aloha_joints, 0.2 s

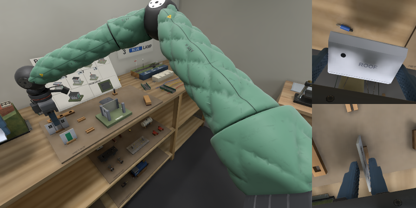R joints 114 11 -118 92 -66 68 143, 765 121 65, 0 -1 -100, -95 -31 1, 17. L joints 100 60 -88 119 -71 99 -101, 629 274 160, -16 -5 -98, 31 -95 0, 105. Torso joints 504. Camera 140 -39 482, 72 -41 -56, -49 -87 1
[1.738, 1.041, -1.530, 2.074, -1.244, 1.725, -1.764, 0.96, 1.992, 0.186, -2.065, 1.610, -1.146, 1.181, 2.491, 0.15, 0.504]

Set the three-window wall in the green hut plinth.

[1.739, 1.041, -1.530, 2.073, -1.244, 1.725, -1.764, 0.87, 1.992, 0.190, -2.064, 1.616, -1.149, 1.174, 2.493, 0.00, 0.504]
